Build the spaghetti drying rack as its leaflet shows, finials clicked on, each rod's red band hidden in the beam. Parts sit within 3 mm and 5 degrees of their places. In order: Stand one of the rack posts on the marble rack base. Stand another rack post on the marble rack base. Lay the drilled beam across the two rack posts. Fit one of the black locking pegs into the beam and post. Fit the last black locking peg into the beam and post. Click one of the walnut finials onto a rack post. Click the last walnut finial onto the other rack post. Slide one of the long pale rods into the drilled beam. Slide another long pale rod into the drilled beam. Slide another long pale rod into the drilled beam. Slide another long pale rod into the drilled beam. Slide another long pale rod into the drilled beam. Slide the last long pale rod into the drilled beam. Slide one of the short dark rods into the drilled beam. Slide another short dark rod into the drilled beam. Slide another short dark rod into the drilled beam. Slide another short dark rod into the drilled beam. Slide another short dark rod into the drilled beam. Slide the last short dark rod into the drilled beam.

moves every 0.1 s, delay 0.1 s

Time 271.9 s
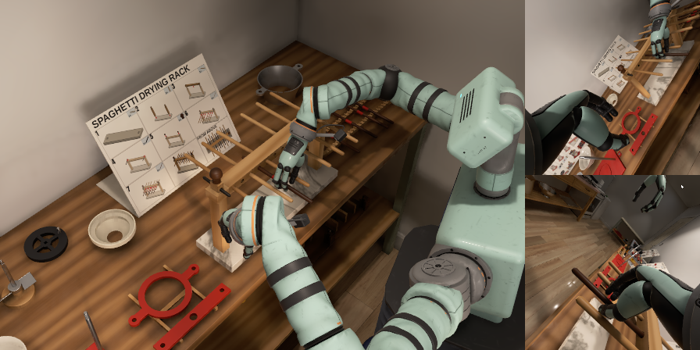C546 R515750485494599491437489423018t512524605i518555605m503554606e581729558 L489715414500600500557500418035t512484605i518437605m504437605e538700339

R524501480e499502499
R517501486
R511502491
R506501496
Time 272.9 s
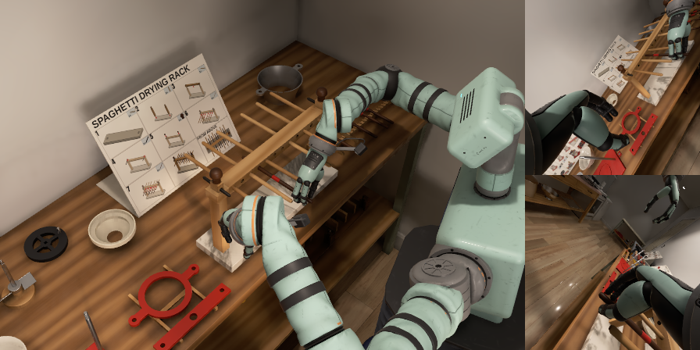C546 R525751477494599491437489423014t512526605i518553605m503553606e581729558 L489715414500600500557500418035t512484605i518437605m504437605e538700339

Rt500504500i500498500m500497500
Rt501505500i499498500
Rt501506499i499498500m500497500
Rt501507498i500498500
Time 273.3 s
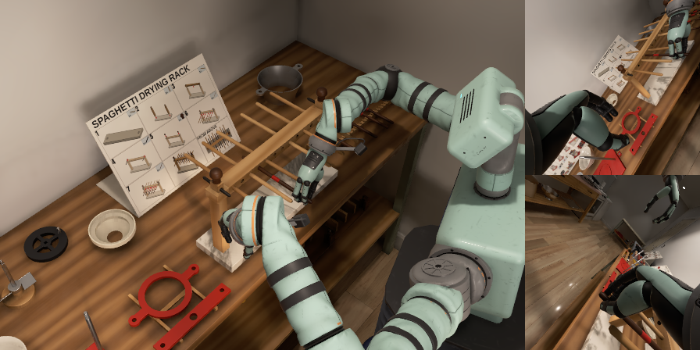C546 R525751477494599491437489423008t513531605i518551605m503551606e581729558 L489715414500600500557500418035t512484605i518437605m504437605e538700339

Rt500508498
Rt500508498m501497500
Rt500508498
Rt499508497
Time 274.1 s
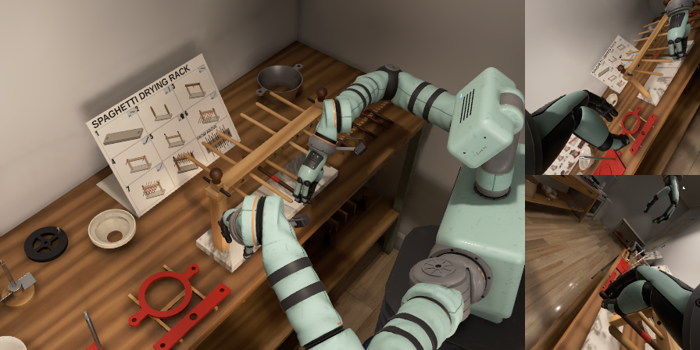C546 R525751477494599491437489423006t513534604i519552606m504551608e581728558 L489715414500600500557500418035t512484605i518437605m504437605e538700339

R496495508
R490497512
R485499515
R482499517
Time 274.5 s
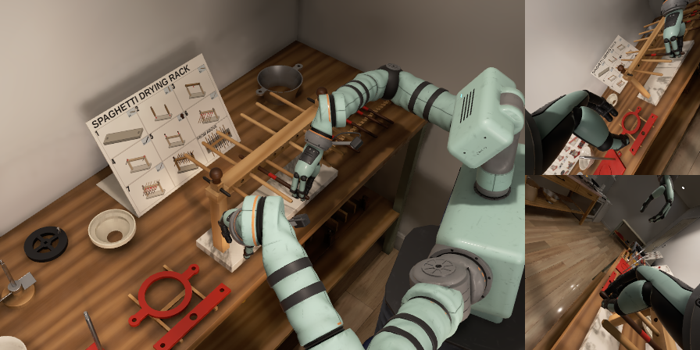C546 R521750481496599489438489423006t513534604i519552606m504552608e581729559 L489715414500600500557500418035t512484605i518437605m504437605e538700339

R481498518
R482498517
R486499514
R491499509
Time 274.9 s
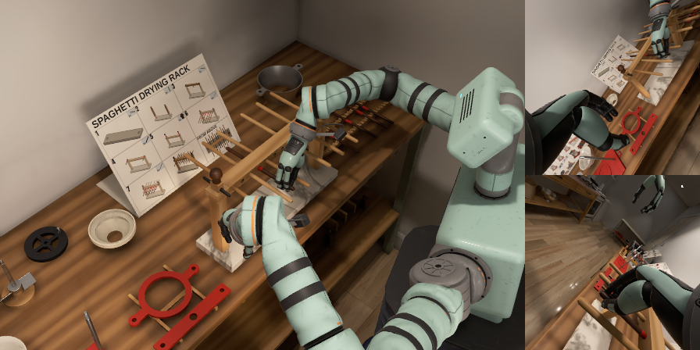C546 R513750488496599489438489423006t513534604i519552606m504552608e580729558 L488715414500600500557500418035t512484605i518437605m504437605e538700339

R496498505
R500498502
hold
hold
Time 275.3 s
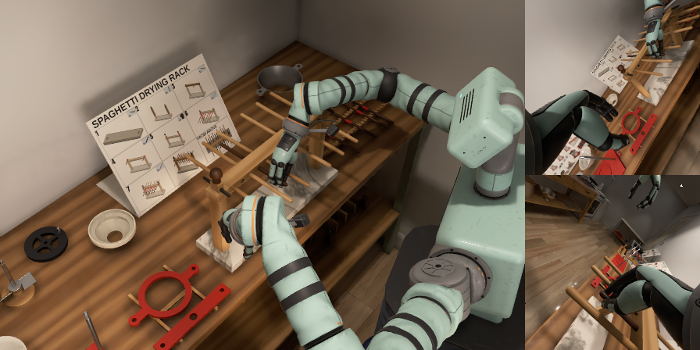C546 R510750490496599489438489423006t513534604i519553606m504552608e580729557 L489715414500600500557500418035t512484605i518437605m504437605e538700339

Rt499501499i500498499m500498499
Rt501500500i500499500m500499500
Rt500499500i500501500m500501500
Rt500499500i500502500m500502500
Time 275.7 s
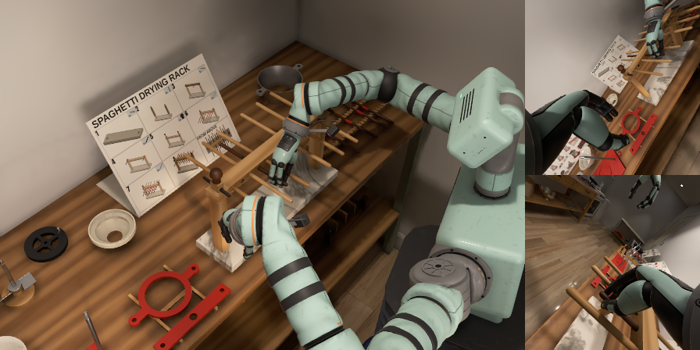C546 R511750490496599489438489423008t513532605i519553606m504552608e580729558 L489715414500600500557500418035t512484605i518437605m504437605e538700339

Rt500499500i500503500m500503500
Rt500498500i500503500m500503500
Rt500494500i500504500m500504499
Rt500494500i499500499m500501498
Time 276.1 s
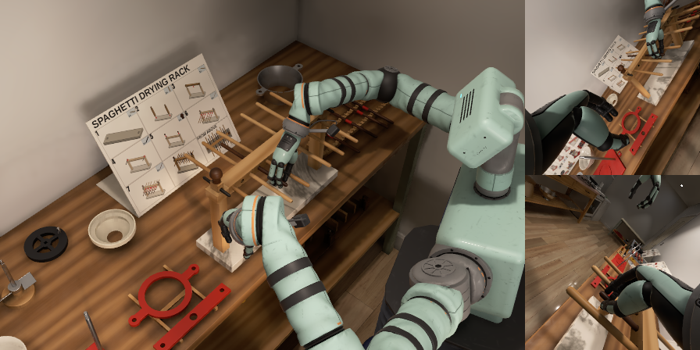C546 R511750490496599489438489423014t513529605i519556606m504556608e580729558 L489715414500600500557500418035t512484605i518437605m504437605e538700339

Ri499498499
Rm500498499
R502493500
R502483500t500499500i500499500
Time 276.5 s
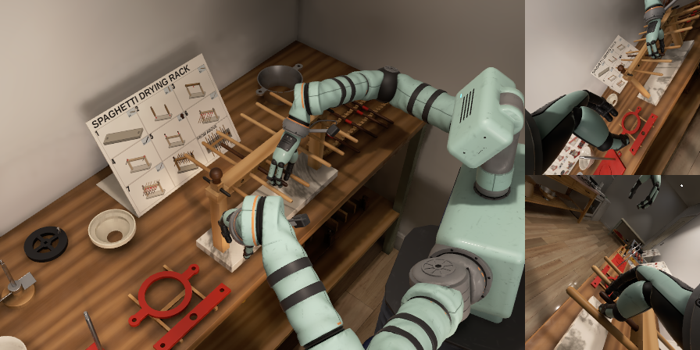C546 R511749490496599489438489423017t513525605i518555605m504555606e580729557 L489715414500600500557500418035t512484605i518437605m504437605e538700339

R504478505500502500500
R509478513500508500500
R516476524500515500500
R524474537500521499500
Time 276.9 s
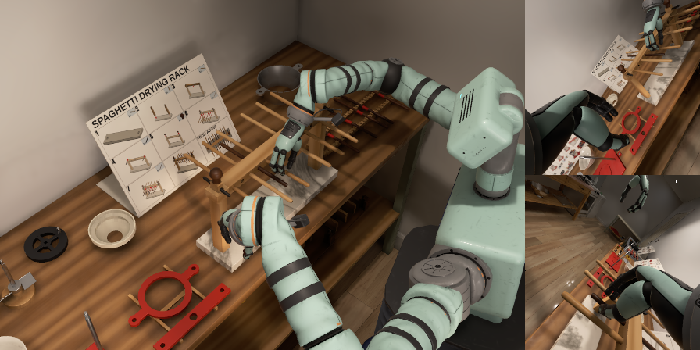C546 R514740495495599490429489431017t513525605i518554605m504554606e585722562 L488715414500600500557500418035t512484605i518437605m504437605e538700339

R530474545500525499500
R532476549500527499500
R533479550500527499500
R533481550501527499500
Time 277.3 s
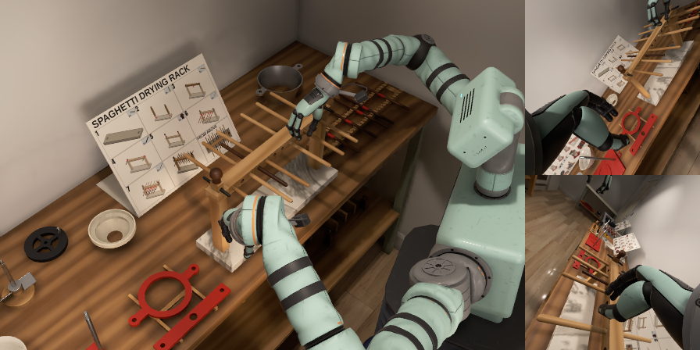C546 R527730516492599492407489464017t513524605i518554605m504554606e606711573 L489715414500600500557500418035t512484605i518437605m504437605e538700339

R533483550501528499500
R534486551501528499500
R535490550501527499500
R535495549501527499500
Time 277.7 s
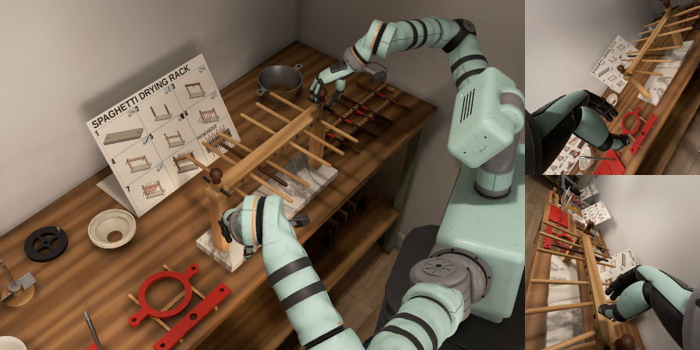C546 R541724538490599497401490504017t513524605i518554605m504554606e630703575 L489715414500600500557500418035t512484605i518437605m504437605e538700339

R534501547500526499500
R533506545500525499500
R533512544501525498500
R533519543501526498500
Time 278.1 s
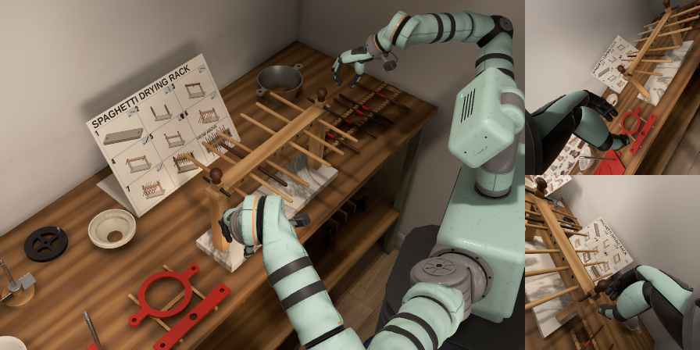C546 R554727558490600501409491541017t513524605i518554605m504554606e650700572 L489715414500600500557500418035t512484605i518437605m504437605e538700339

R533526543501527499500
R532530543501527499500
R530533542501527499500
R528536541501528499500
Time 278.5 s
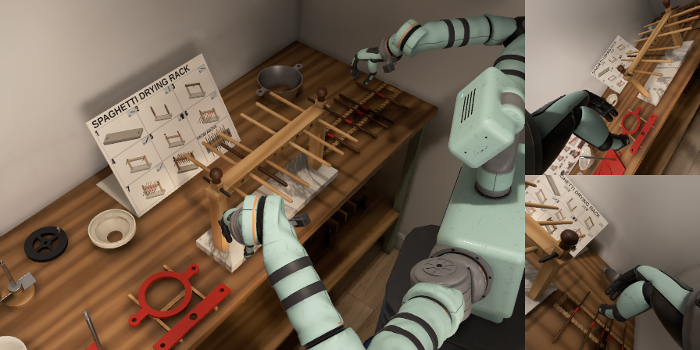C546 R568740577492600505433491574017t513524605i518554605m504554606e662698567 L489715414500600500557500418035t512484605i518437605m504437605e538700339

R526538541501528499500
R525538542501528499500
R524538543501528499500
R522538544501528499500
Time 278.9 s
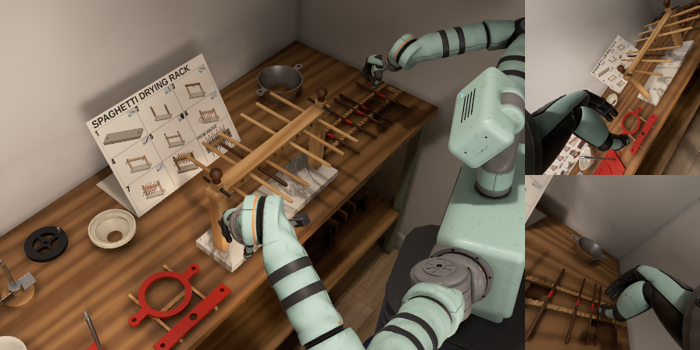C546 R578757596496600507469492595017t513524605i518554605m504554606e661699568 L489715414500600500557500418035t512484605i518437605m504437605e538700339

R521537545501528499500
R521537545501528499500
R520537545501528499500
R520537546502528499500
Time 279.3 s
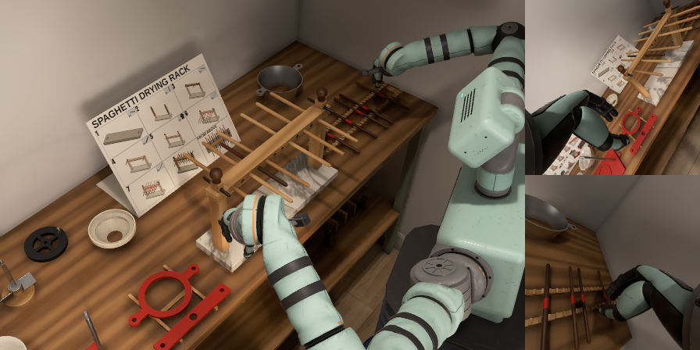C546 R586773616500600508511492599017t513524605i518554605m504554606e654707573 L489715415500600500557500418035t512484605i518437605m504437605e538700339

R519537546502528499500
R518537546501527499500e468530512
R517536542501526499500
R514531537502523499500
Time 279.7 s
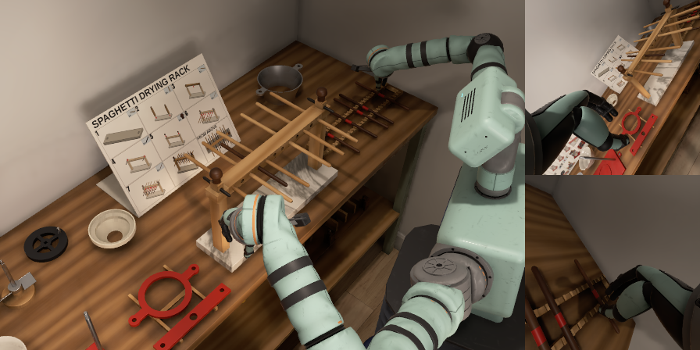C546 R594789636504600508549491587017t513524605i518554605m504554606e641719578 L489715415500600500557500418035t512484605i518437605m504437605e538700339

R511526528502518499500
R507519517501512499500
R504512508501507500500
hold
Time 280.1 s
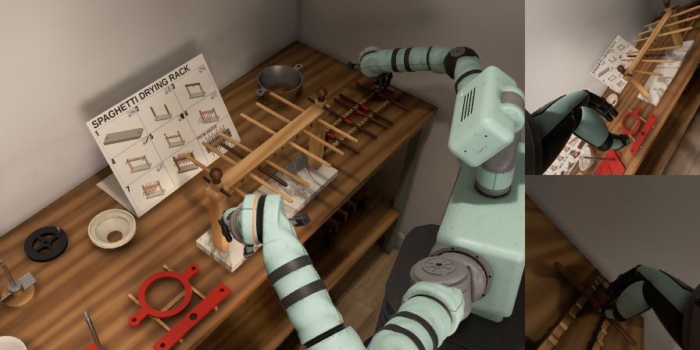C546 R597799645507600507566490575017t513524605i518554605m504554606e632729578 L489715415500600500557500418035t512484605i518437605m504437605e538700339

hold
hold
hold
hold
hold
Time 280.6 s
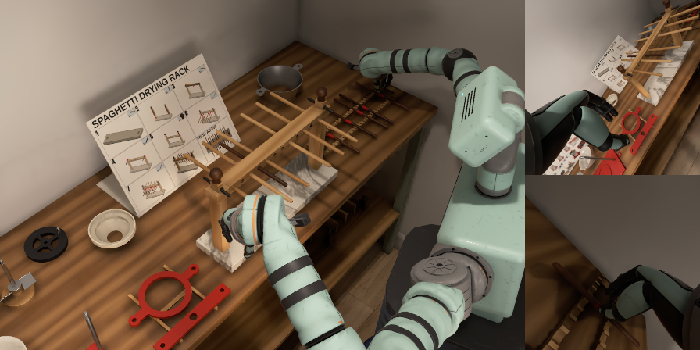C546 R597799645507599508566490575017t513524605i518554605m504554606e632729578 L489715415500600500557500418035t512484605i518437605m504437605e538700339

R500499499
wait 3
R501505498
R502512497500501499500
R502513498
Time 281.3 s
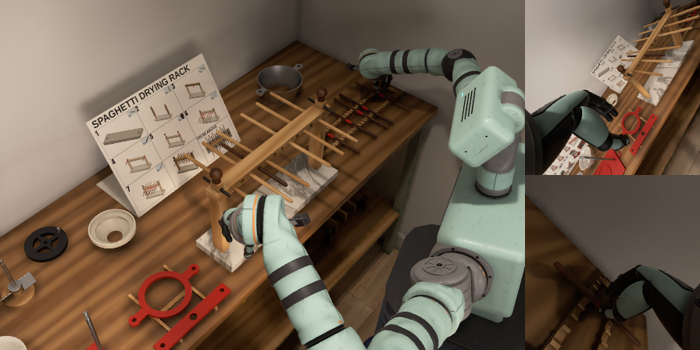C546 R597801645507599508566490574017t513524605i518554605m504554606e631731578 L489715415500600500557500418035t512484605i518437605m504437605e538700339

R501511499
R501505499
hold
hold
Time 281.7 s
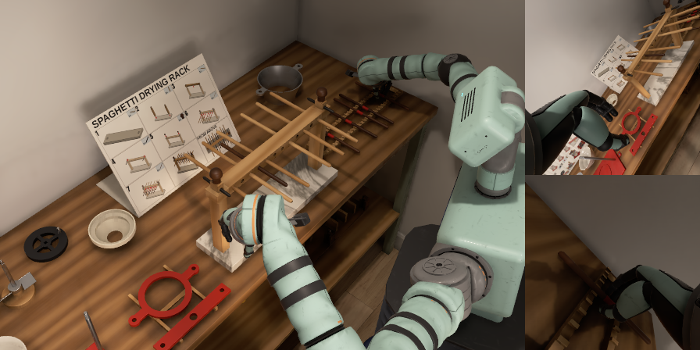C546 R597805645508599508567489574017t513524605i518554605m504554606e630733578 L489715415500600500557500418035t512484605i518437605m504437605e538700339

hold
hold
R500499499
hold
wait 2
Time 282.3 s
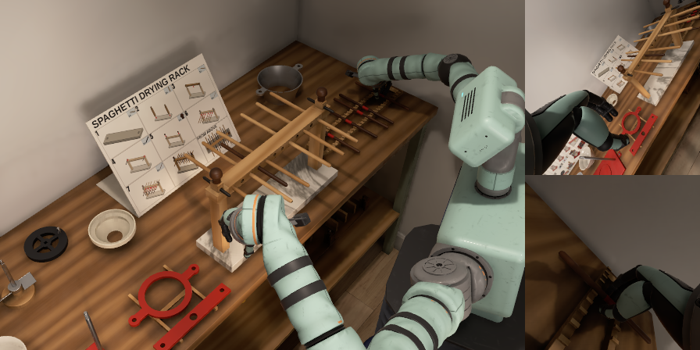C546 R597805644508599508566489574017t513524605i518554605m504554606e630733578 L489715415500600500557500418035t512484605i518437605m504437605e538700339

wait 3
R501498499
hold
hold
Rt500505500i500497500m499497500
hold
Rt500505500m500497500
Rt501506499i500497500m500497500
Rt501507499m500497500
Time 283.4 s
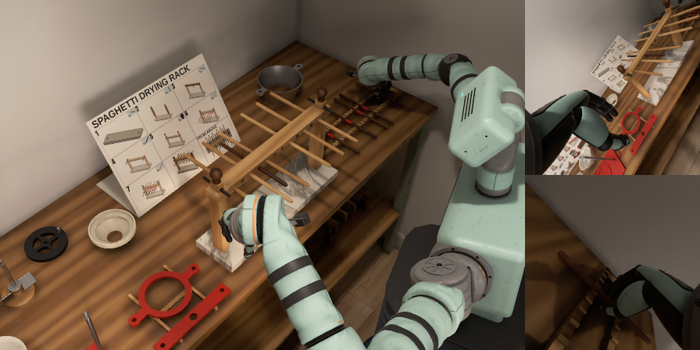C546 R597805644508599508566489574009t513529605i518551605m503551606e630733578 L489715415500600500557500418035t512484605i518437605m504437605e538700339

Rt501507499i500497500m500496500
Rt501508498
Rt500509498i501497500m500495499
Rt500509497
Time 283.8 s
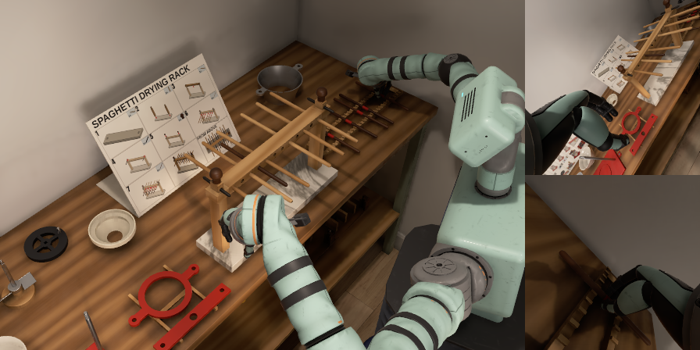C546 R597805644508599508566489574006t513532605i518551606m503550607e630733578 L489715415500600500557500418035t512484605i518437605m504437605e538700339

Rt499510497
hold
Ri499497500
R501497499
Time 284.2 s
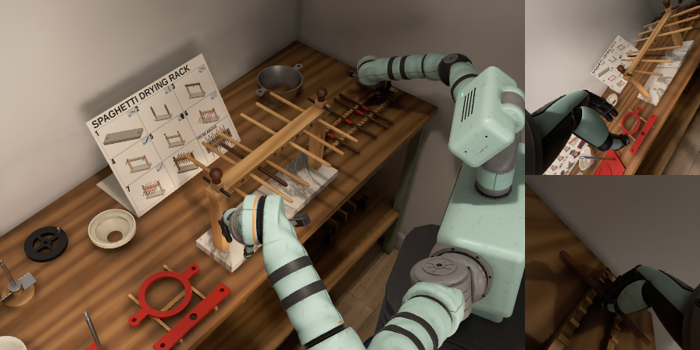C546 R597805644508599508566489574005t513533605i519551607m503551607e630733578 L489715415500600500557500418035t512484605i518437605m504437605e538700339

R501489499
R501480499500499500500
R501470498500493500500
R501464495500488500500
